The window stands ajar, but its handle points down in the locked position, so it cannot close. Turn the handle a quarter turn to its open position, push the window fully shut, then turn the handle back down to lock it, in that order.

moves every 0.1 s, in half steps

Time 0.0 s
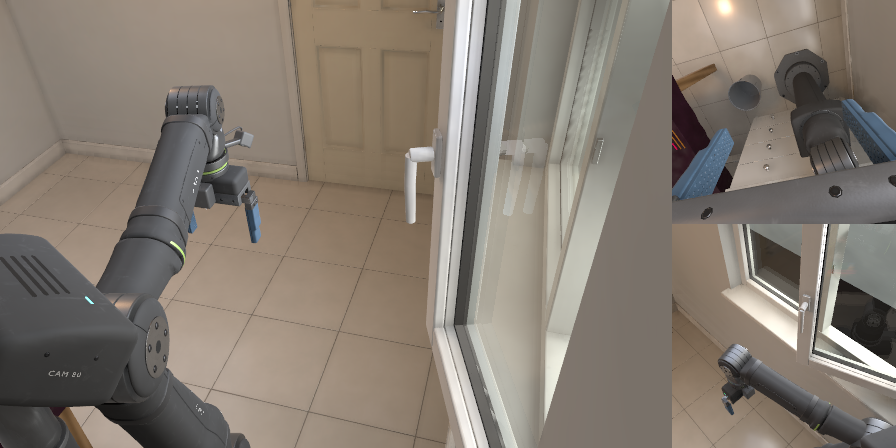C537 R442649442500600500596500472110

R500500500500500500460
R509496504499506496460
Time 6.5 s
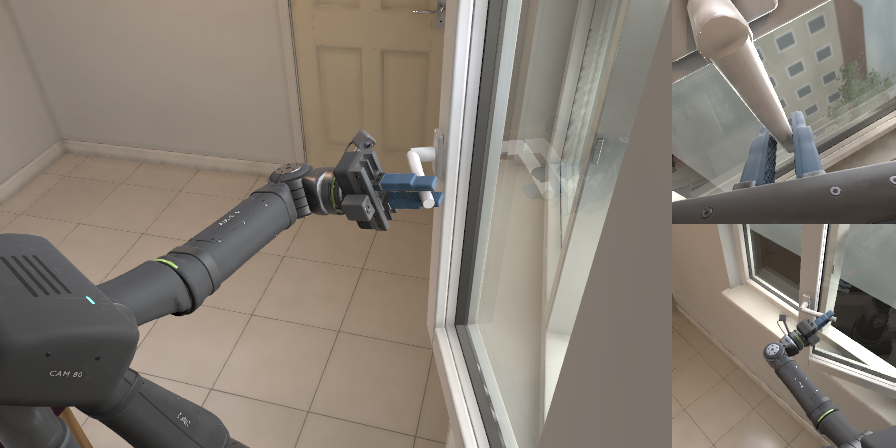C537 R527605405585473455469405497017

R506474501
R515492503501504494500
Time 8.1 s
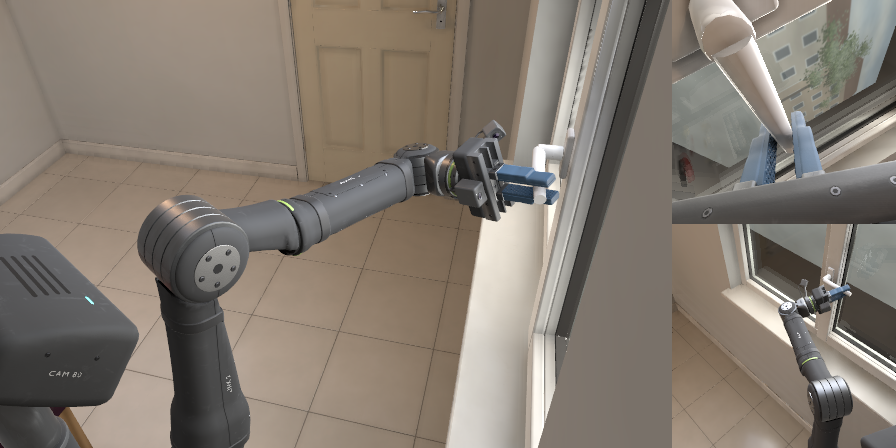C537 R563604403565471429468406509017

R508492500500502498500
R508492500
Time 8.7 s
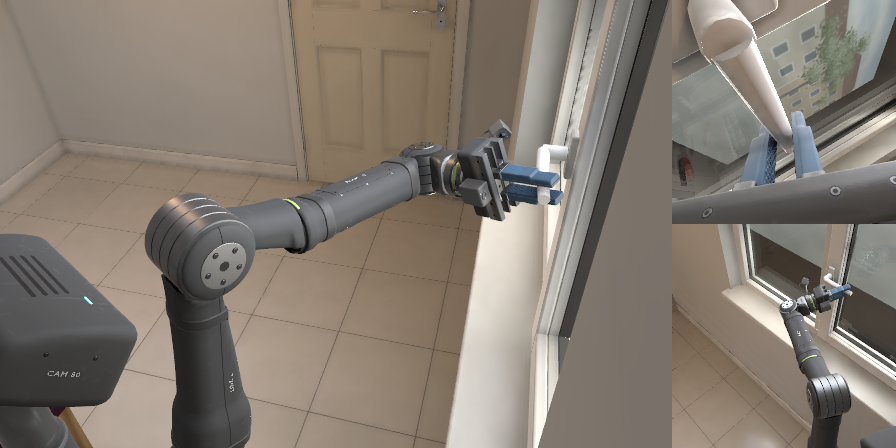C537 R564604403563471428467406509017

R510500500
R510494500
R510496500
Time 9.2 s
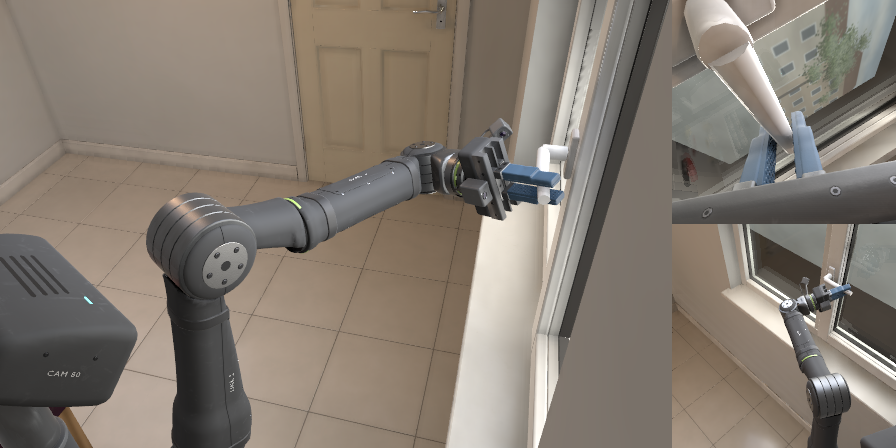C537 R564604403563472427465406506017

R509546502533496492500
R510558506541498492500
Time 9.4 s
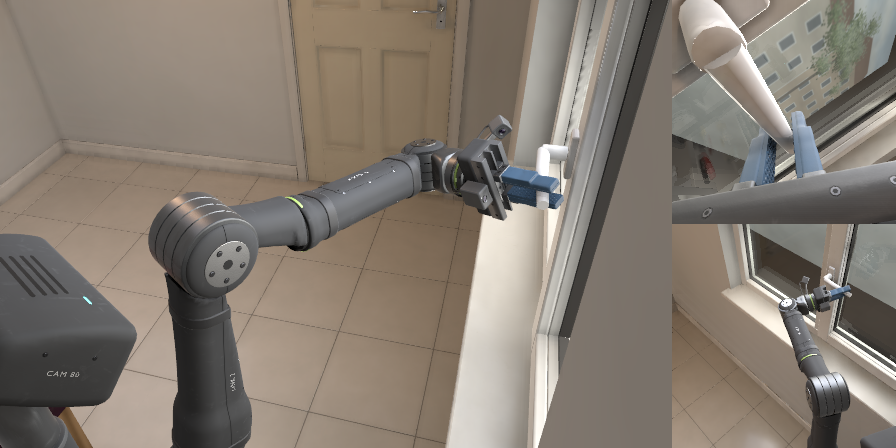C537 R564607403562477425461408496018

R513560509541498492500
R514558515541498492500
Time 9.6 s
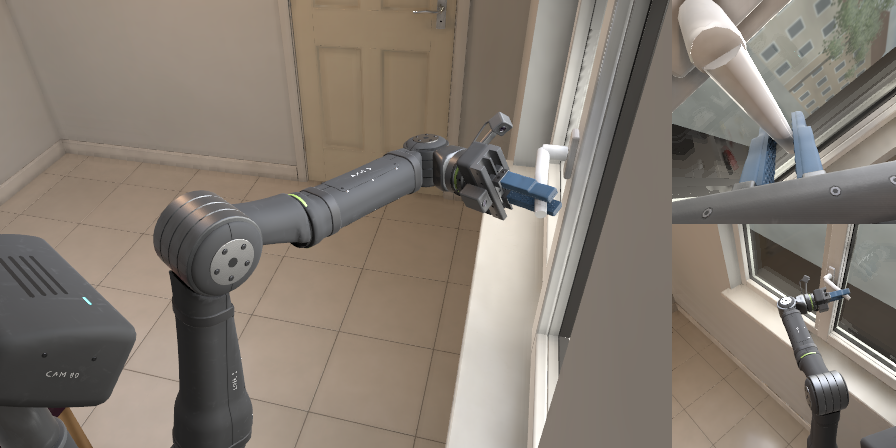C537 R565611403561485422457411484018

R515558519544498494500
R516558523544496494500
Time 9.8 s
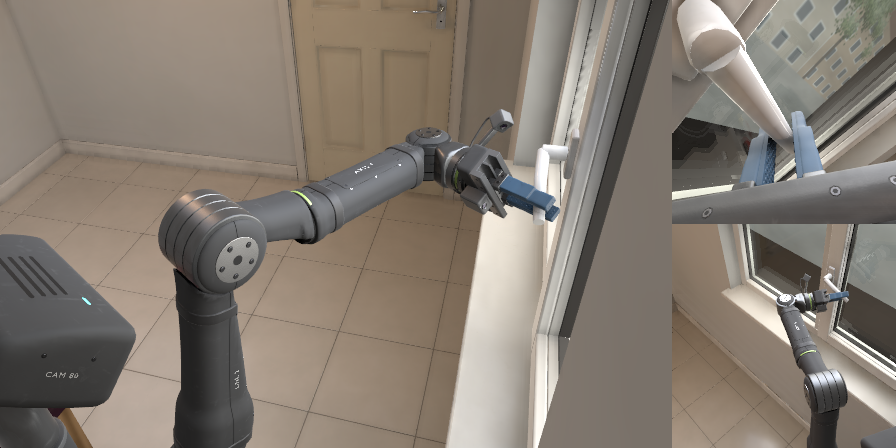C537 R565614404560494420454416471018

R517554529541496492500
R516552533541496492500
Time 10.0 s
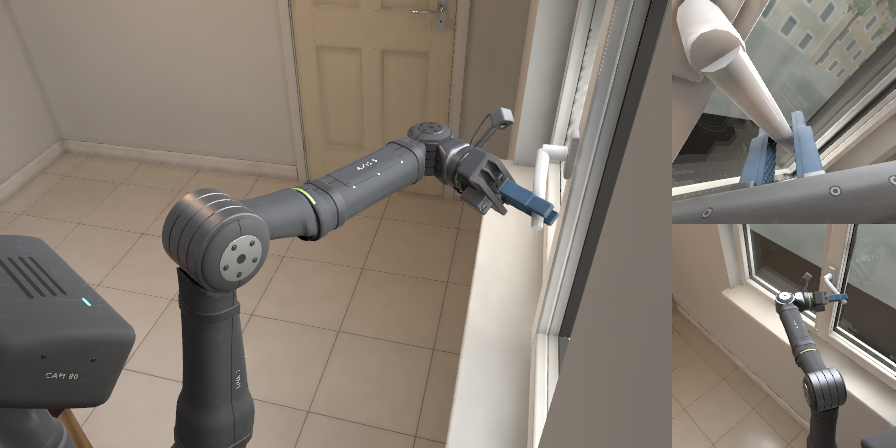C537 R565617405560502420450423460018

R517550537541494492500
R518546541541494490500
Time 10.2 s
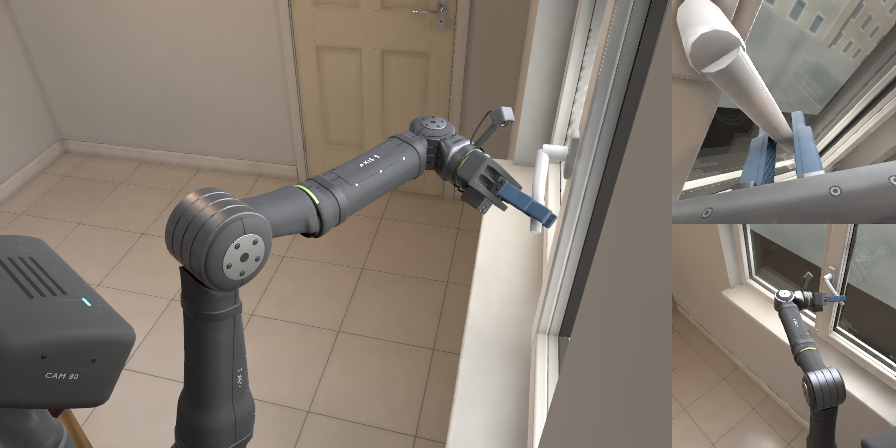C537 R566621407560511421448431450018

R519544545541494490500
R518540547541494490500
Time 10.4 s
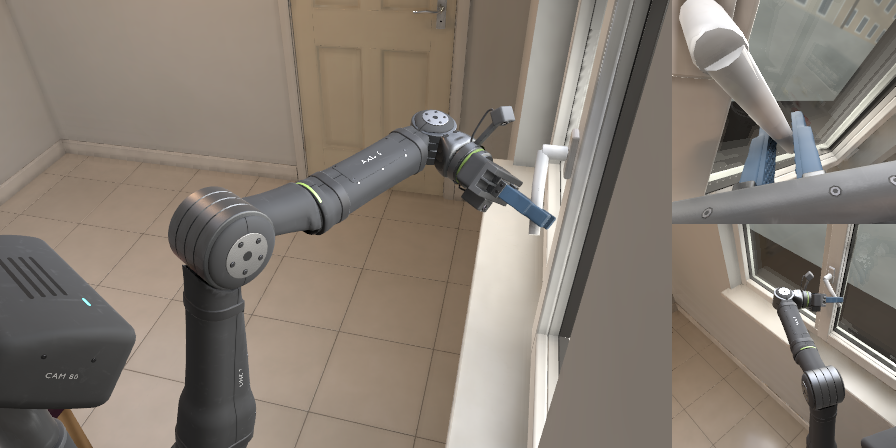C537 R566624410561519423445441442017

R518536549541494490500
R519530551540492488500
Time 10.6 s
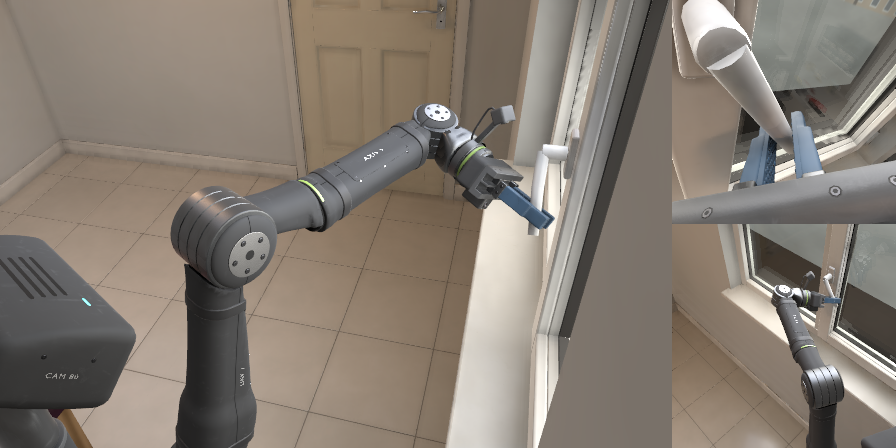C537 R567626412562527426443451434017

R519526553540492488500
R519522555540494488500
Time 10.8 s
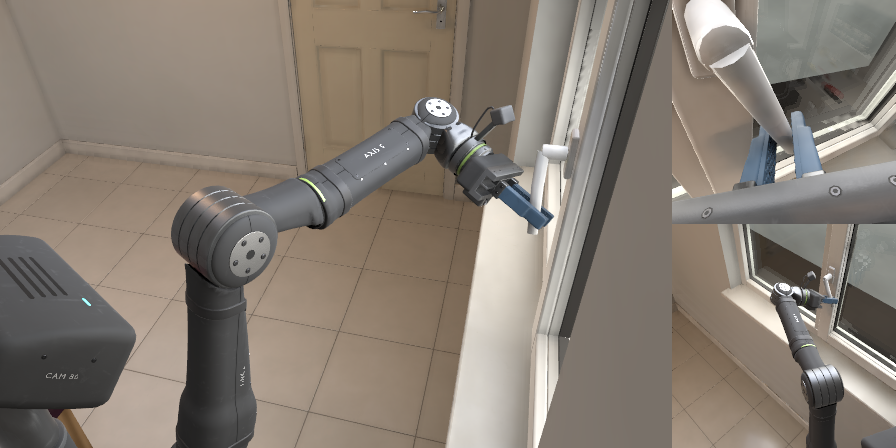C537 R568628416563535431441463428017

R519518555540494488500
R518512555538494489500
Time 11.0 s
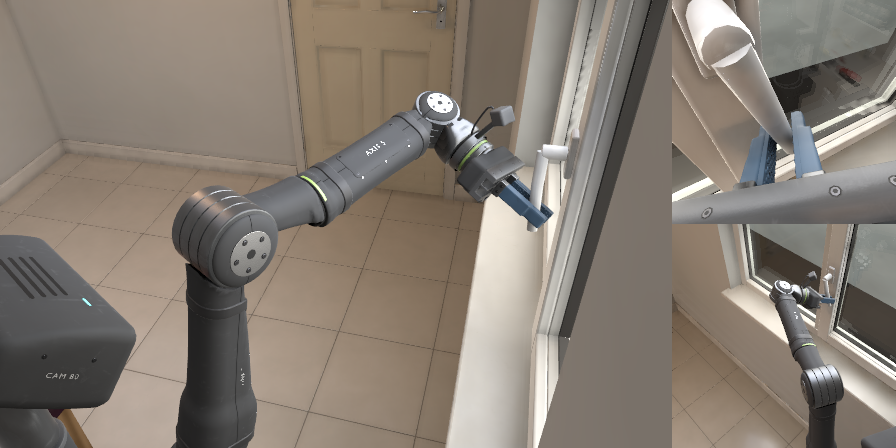C537 R569630419565541436440476424017

R517508552533494490500
R515504546527494491500
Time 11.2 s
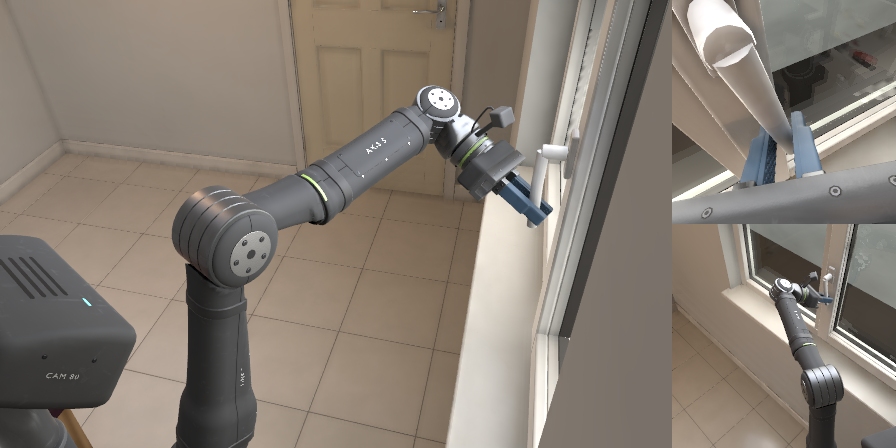C537 R570630422566546441439486422017

R514502540519494493500
R512500534515494494500
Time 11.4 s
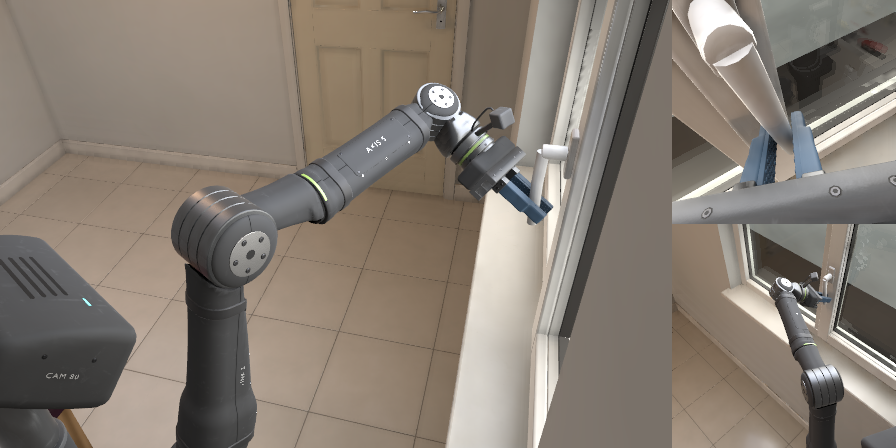C537 R571631423567548444439493421017

R512498532511496495500
R511498530507496496500
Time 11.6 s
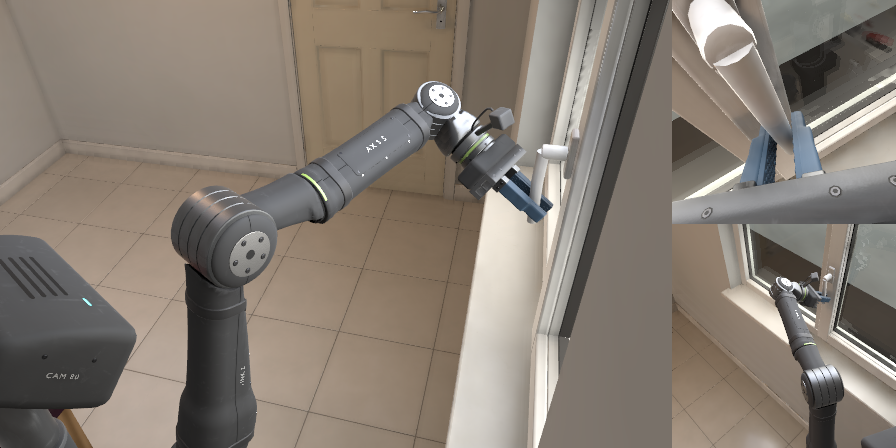C537 R571631424568549445439496421017

R511498528507494496500
R509496527506494499500
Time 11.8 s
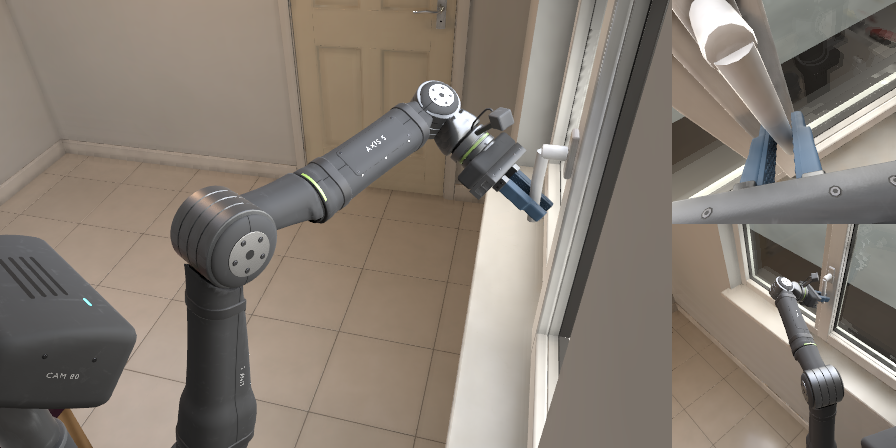C537 R571631425569550447440499420017

R508496525504496499500
hold
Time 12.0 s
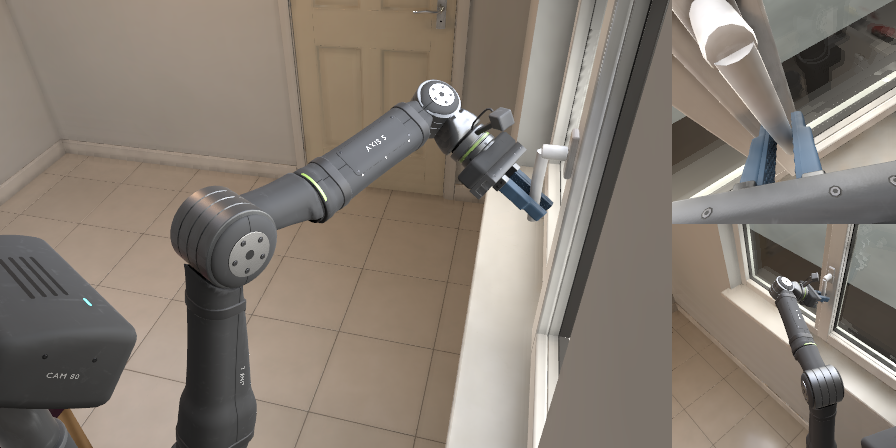C537 R571631425569550447439500421017

hold
R505504513500496498516
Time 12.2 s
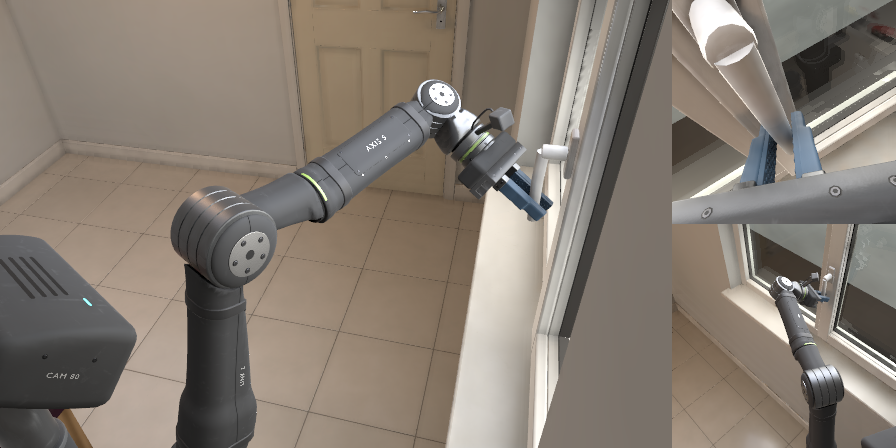C537 R571631425569550448439500420017

R501504506500496498523
R499506506500496500500
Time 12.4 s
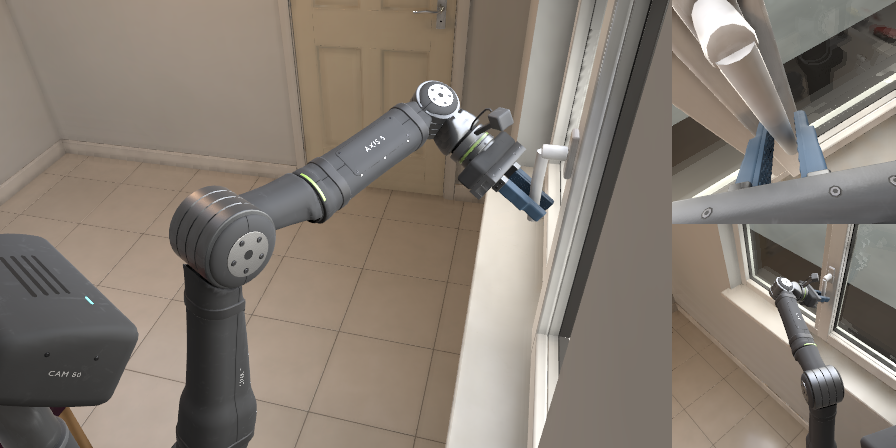C537 R571631426570550448440500420033

R499506504
hold
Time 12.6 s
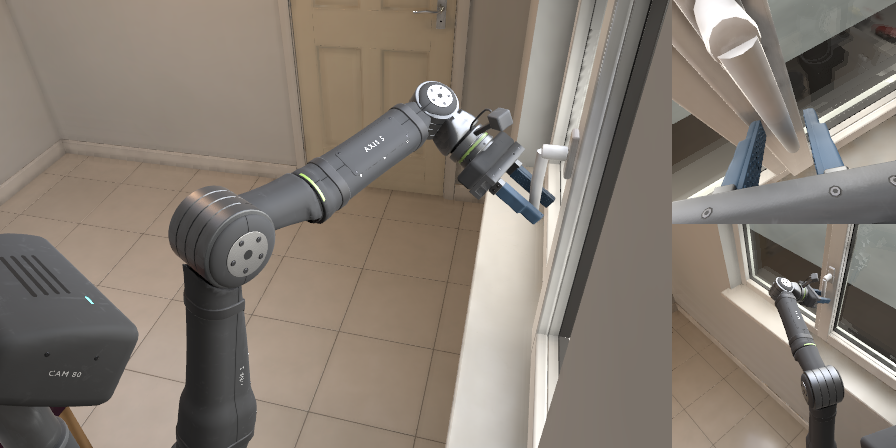C537 R571631426570550449441500419040

R496502501500500500506
R484492512
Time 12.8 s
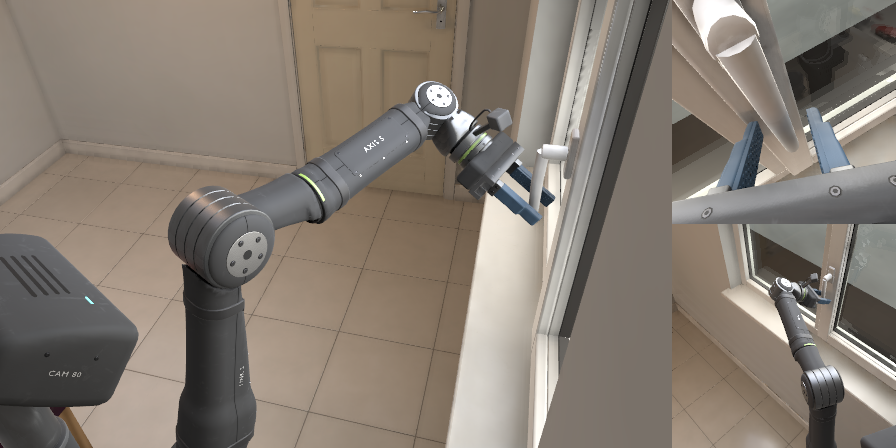C537 R571631426570550449441500419046

R470480522
R453468534
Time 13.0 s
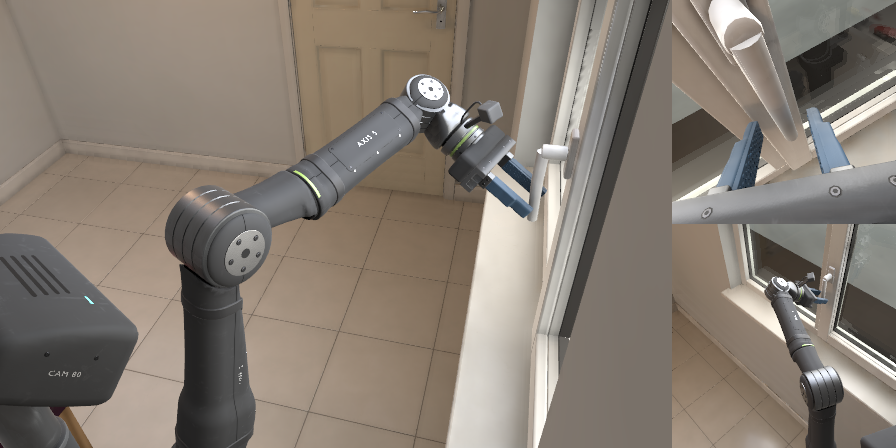C537 R567628429570550449441500419046

R440458543
R434454549
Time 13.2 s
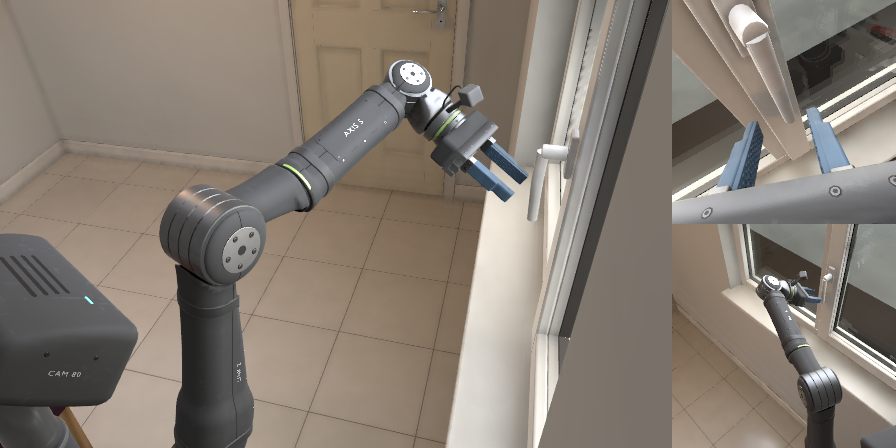C537 R560623434570550449441500419046

R439456546
R449464537
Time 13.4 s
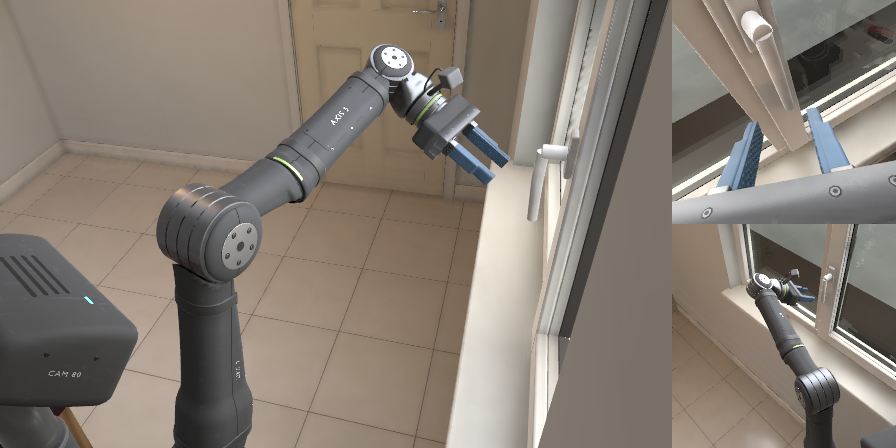C537 R553619439570550449441500419046

R465476527
R482488512
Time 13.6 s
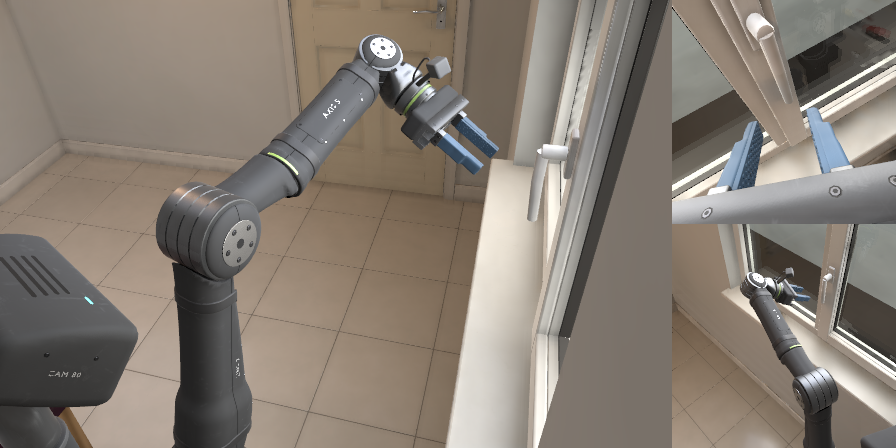C537 R550617441570550449441500419046

hold
hold
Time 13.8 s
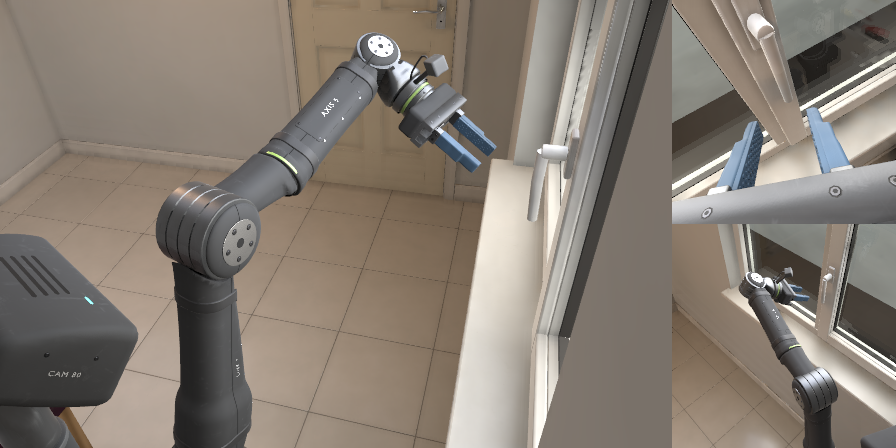C537 R550616441570550449441500419046

hold
hold
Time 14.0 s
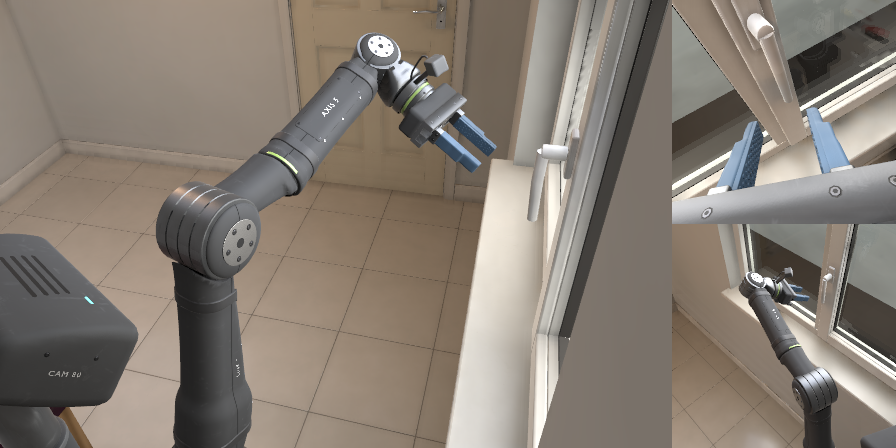C537 R550616441570550449441500419046

hold
hold
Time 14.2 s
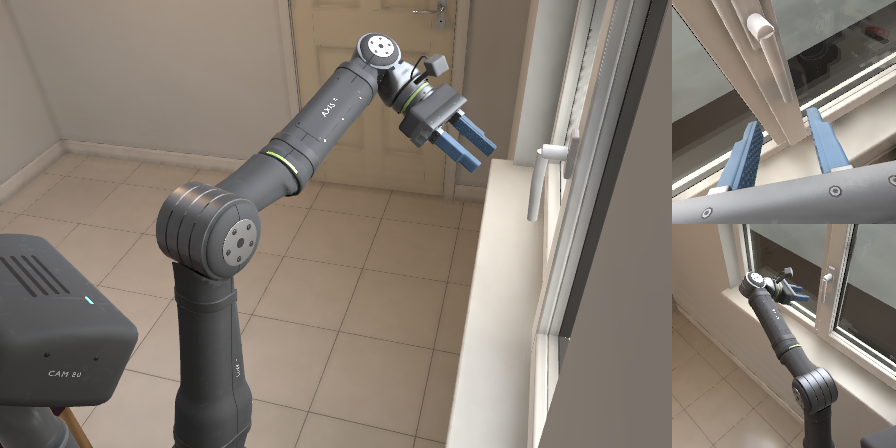C537 R550616441570550449441500419046

hold
hold
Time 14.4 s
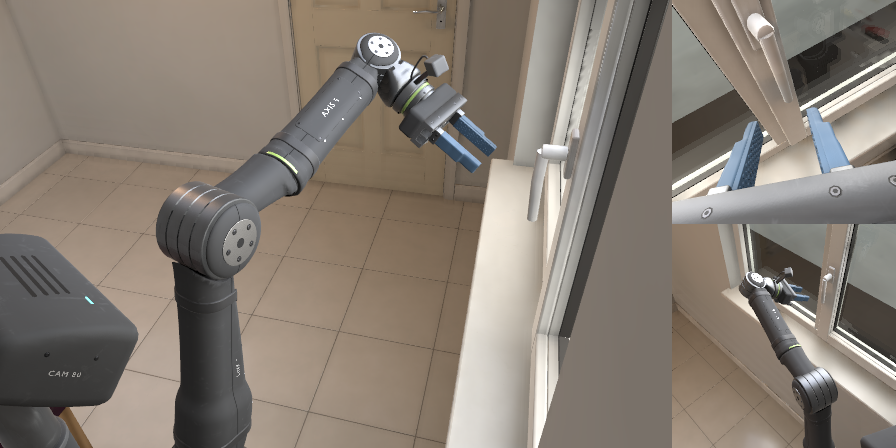C537 R550616441570550449441500419046

done
